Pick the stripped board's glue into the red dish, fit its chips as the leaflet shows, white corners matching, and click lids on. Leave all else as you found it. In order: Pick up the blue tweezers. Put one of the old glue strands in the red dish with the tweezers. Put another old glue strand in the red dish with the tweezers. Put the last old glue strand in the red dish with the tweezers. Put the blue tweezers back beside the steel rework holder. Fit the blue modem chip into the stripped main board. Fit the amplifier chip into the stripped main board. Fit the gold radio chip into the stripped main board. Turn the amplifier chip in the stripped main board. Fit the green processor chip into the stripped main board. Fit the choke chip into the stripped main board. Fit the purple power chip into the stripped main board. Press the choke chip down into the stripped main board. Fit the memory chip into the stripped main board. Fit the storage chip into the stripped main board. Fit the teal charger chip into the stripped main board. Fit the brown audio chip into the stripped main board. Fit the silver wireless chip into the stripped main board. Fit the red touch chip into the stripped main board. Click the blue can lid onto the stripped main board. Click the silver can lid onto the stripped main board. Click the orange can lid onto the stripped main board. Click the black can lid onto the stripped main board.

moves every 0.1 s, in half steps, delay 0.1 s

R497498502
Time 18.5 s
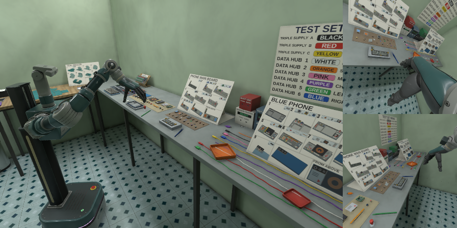C523 R440583505500600501600500501096t515488623i521606624m504606625r487607622l472604602e371579450

Rm500498500
Ri498500500m500481499r500489501l500498501
Ri496500500m500456485r500458494l502476507
Ri495500500m502444462r502436467l506446496
Rm502458456r503448447l507438468
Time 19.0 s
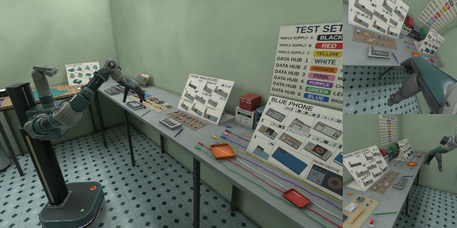C523 R440583505500600501600500501081t515488623i517606624m504562610r488564614l474578609e371579450

Ri498500500m502481468r502475456l504461454
Rl502488462
R499500503m500499494l500500484
Rm500500495r500501495l501500495
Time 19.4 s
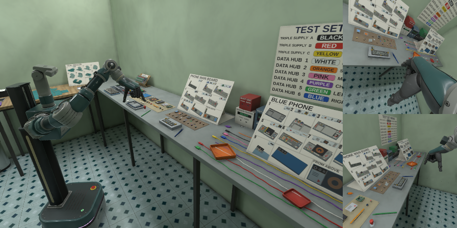C523 R440582505500600501600500501072t515488623i516605624m506543578r490539571l479539562e371579450

R498498501
R497488502e500492500
R497476502l500501499e500480500
R498466504e502468499
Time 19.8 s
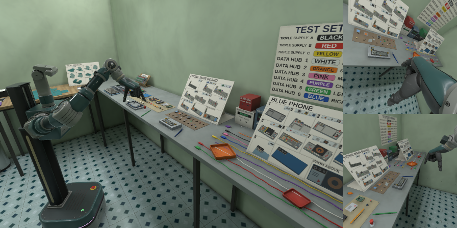C523 R440580505500600501600500501072t515488623i516605624m506543574r490540567l479539560e371577450

R497460502e502460499
R497450502e501454502
R498442501e500450504
R499442503e500450504
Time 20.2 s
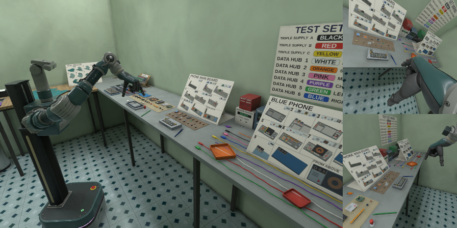C523 R440571505500600501600500501072t515488623i516605624m506543574r490540566l479539560e371568450

R498450504e501454502
R497454502e500456500
R497458502e502460499
R498456501e502458499
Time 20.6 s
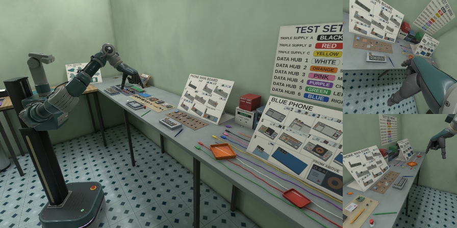C523 R440561505500600501600500501072t515488623i516605624m506543574r490540566l479539560e371558451

R498452501e500454500
R498452501e500454500
R497452502e500456500
R498456504e502458499
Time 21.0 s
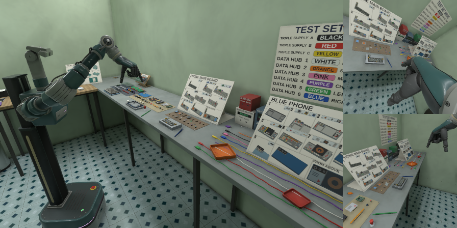C523 R441552505500600501600500501072t515488623i516605624m506543574r490540566l479539560e371549451

R498452504e501456502
R497456502e500458500
R497458502e500462500
R497460502e502462499
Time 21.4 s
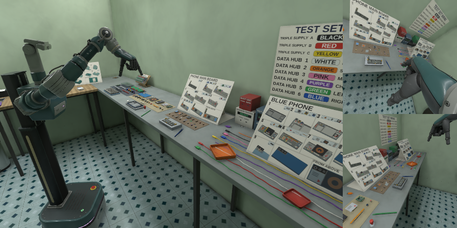C523 R440543505500600501600500501072t515488623i516605624m506543574r490540566l479539560e371540451

R498456504e502458499
R498452504e500454500
R497454502e500458500
R497458502e500460500
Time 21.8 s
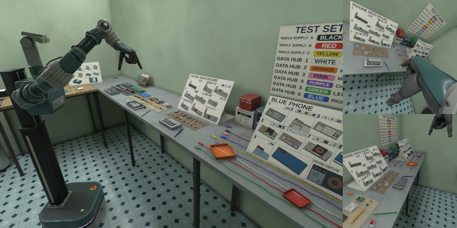C523 R440534505500600501600500501072t515488623i516605624m506543574r490540566l479539560e371531451

R497460502e502462499
R498462501e501462497
R497470502e501468494
R497482502e502480496
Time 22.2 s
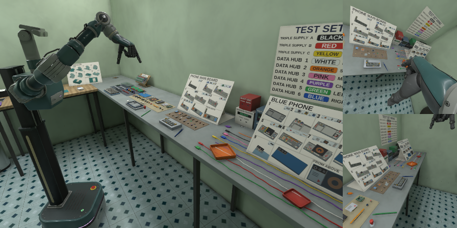C523 R441527505500600501600500501072t515488623i516605624m506543574r490540566l479539560e371525450

hold
hold
hold
R498496504
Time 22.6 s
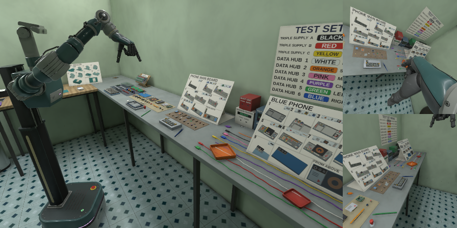C523 R441526505500600501600500501072t515488623i516605624m506543574r490540566l479539560e371522450

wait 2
R498498504499500498500
R499496503498498497500
R505492504497496492500
R512488504496492486500
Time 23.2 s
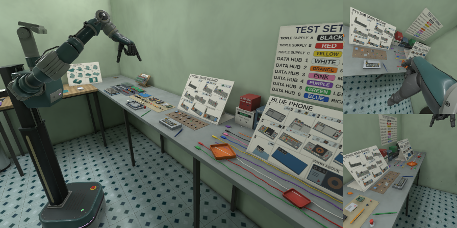C523 R441525505502600500600498501072t515488623i516605624m506543574r490540566l479539560e371522450

R519484507493490478500
R523480507490488473500
R525474510487484468500
R529466513484480463500
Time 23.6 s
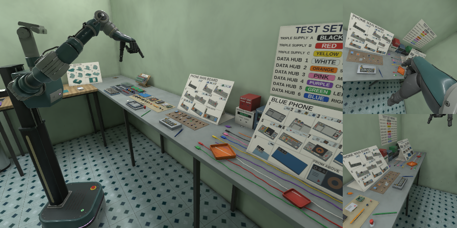C523 R446522505517598495598483509072t515488623i516605624m506543574r490540566l479539560e371522449

R529458517480476456500
R529450520476474451500e492498486
R522444524473472446500
R516434530468470442500
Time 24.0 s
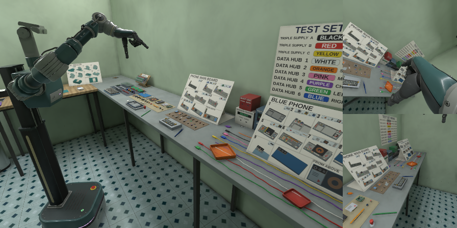C523 R454513508548587486586458529072t515488623i516605624m506543574r490540566l479539560e369522447

R509430537462466436500
R502428541456466433500
R493430542452466431500e488504477
R486436537447468430500
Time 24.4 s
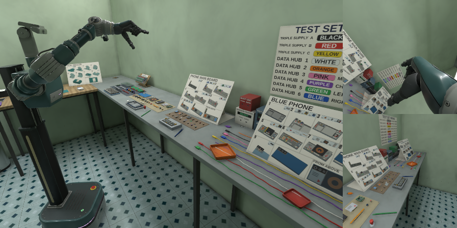C523 R457497515583553481552439560072t515488623i516606624m506543574r490540566l479539560e368523443

R482450528441470428500
R485470517435476430500
R488490507432480432500e480522461
R485512502428480434500e474522455
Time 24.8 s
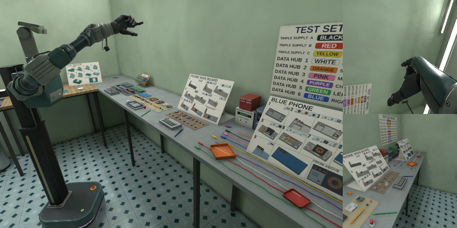C523 R455486519599500487511457590072t515488623i516606624m506543574r490540566l479539560e364526437

R479534501424480434500e470524453
R472558501419480438500e471528454
R468582501415478440500
R461604501415474443500
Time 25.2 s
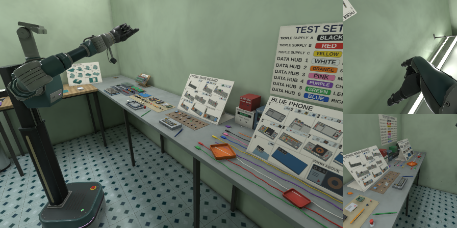C523 R450493520589456514491511599072t515488623i516606624m506543574r490540566l479539560e358531427

R454630498413470448500e464528457
R445650492414466452500
R439666482414462460500
R428674475415456466500
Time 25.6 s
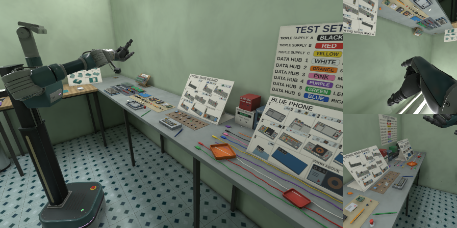C523 R440520521562450560487569571072t515488623i516606624m506543574r490540566l479539560e351537419

R411680478416448475500
R391678488416442482500
R373670497414436490500
R368654496410436495500
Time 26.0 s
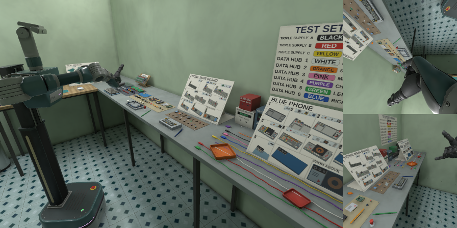C523 R423553518532482593487596523072t515488623i516606624m506543574r490540566l479539560e347538416

R373634485406440497500
R391612465406448497500
R412588446409458493500
R434566433413464489500
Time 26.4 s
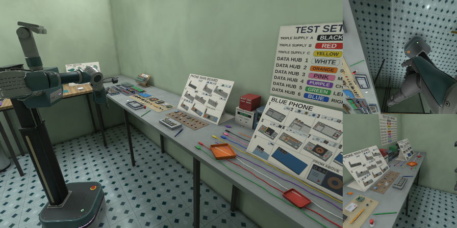C523 R394586512490550586496586450072t515488623i516606624m506543574r490540566l479539560e350530420

R455544424419470484500
R471526424425476481500
R483510428432480479500
R492496434440484479500
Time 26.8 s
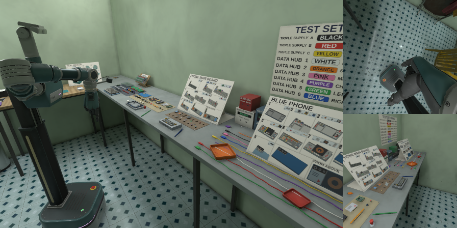C523 R386596495485588545517547413072t515488623i516606624m506543574r490540566l479539560e352521426

R499488442447486479500
R503482451454490479500
R503480463462492481500
R502480473471492483500
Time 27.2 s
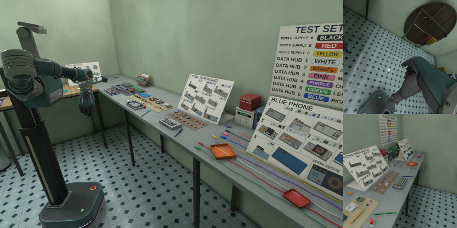C523 R387594482496599511530512405072t515488623i516606624m506543574r490540566l479539560e352516430

R502482480477494486500
R501486487485496491500
R501492494
hold
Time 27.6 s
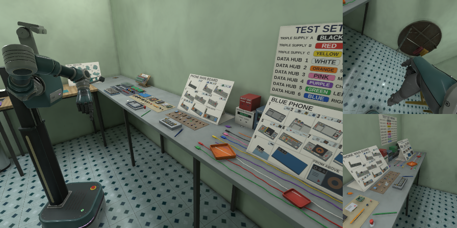C523 R388591477504600497533496406072t515488623i516606624m506543574r490540566l479539560e352513432

R497500502499500498500
hold
hold
hold
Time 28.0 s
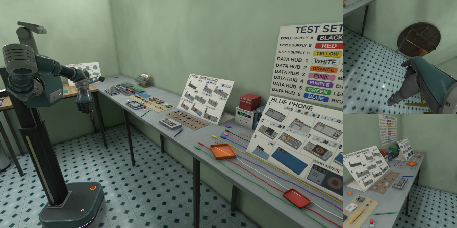C523 R388591477504600496534495406072t515488623i516606624m506543574r490540566l479539560e352513432

hold
hold
R498498504
hold
hold
R497498502
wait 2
B502498502
B506494506
B511487512
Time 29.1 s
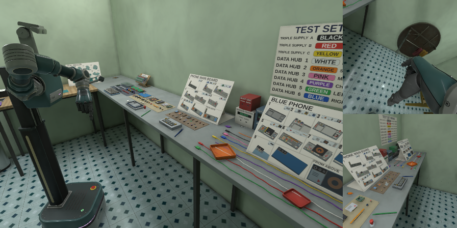C523 R388591477504600496534495406072t515488623i516606624m506543574r490540566l479539560e354513431

B517481518
B523475523
B529470528
B534465534
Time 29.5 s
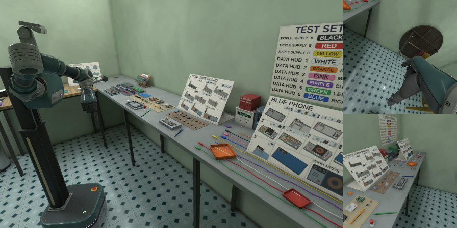C523 R398591475505600496539495408072t515488623i516606624m506543574r490540566l479539560e368513426

B538460539
B542457542
B545453545
B549451548
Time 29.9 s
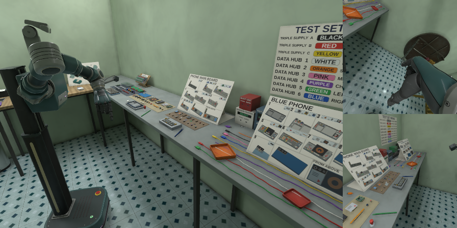C523 R419591471505600497549495413072t515488623i516606624m506543574r490540566l479539560e396513420

B551448551
B553447552
B553446553
B554445554
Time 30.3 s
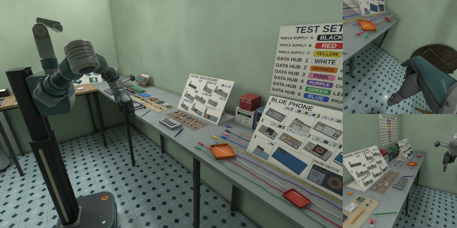C523 R447591471505600498561495421072t515488623i516606624m506543574r490540566l479539560e432513417

B554445554
B553446553
B551449550
B549451548
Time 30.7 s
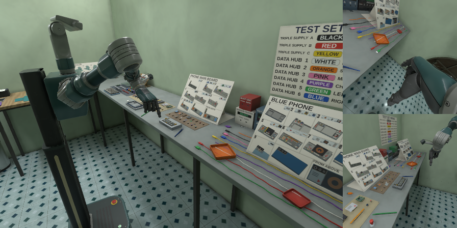C523 R476591475505600498572495431072t515488623i516606624m506543574r490540566l479539560e469513419

B546454545
B542457543
B537461538
B533465534
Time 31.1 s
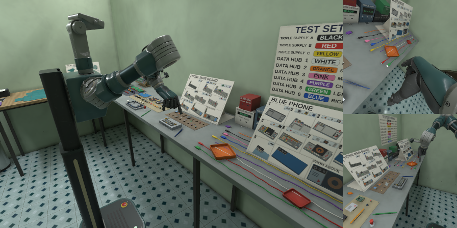C523 R500591481506600499580495440072t515488623i516606624m506543574r490540566l479539560e499513425

B528470528
B523475524
B518481518
B512487513
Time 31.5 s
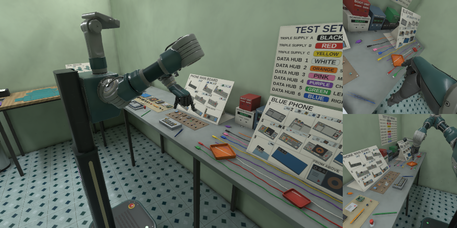C523 R514591487506600500584495447072t515488623i516606624m506543574r490540566l479539560e516513430

B506493506
hold
hold
hold
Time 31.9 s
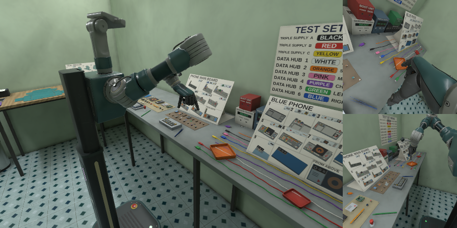C523 R517591488506600500585495448072t515488623i516606624m506543574r490540566l479539560e518513431

hold
R498502501
R493508500t500506501i500495501
R485518502t500511501i500489501
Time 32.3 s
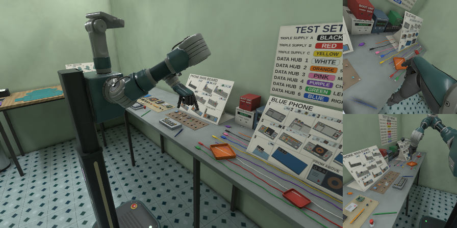C523 R517591488506600500585495448072t515488623i516605624m506543574r490540566l479539560e518513431

R472536504t500511501i500489501
R462556507501500502500t500511500i499487496
R452572506t500510494i499486487
R448582507t500512487i501486483
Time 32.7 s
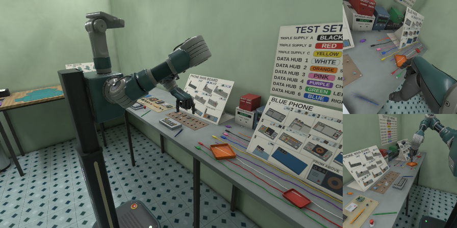C523 R511600489505600500585496448049t515502624i515589623m506543574r490540566l479539560e521517440

R446582508501498502500t500511483i501490487e513540577
R450576507t501509487i502490494e508542573
R460560504t501511493i501490499e506538558
R469544503501500502500t501511498i501488500
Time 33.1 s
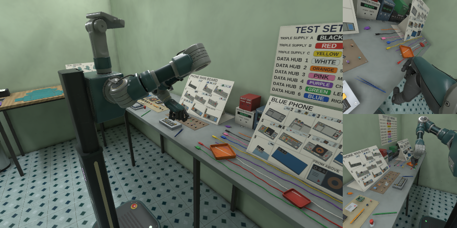C523 R501616491504600500586497449027t516516608i517573608m506543574r490540566l479539560e523525456

R482524502t501512499i500495500
Rt501508500i501495500
Rt501505500i501496500
Rt500503500i500498500
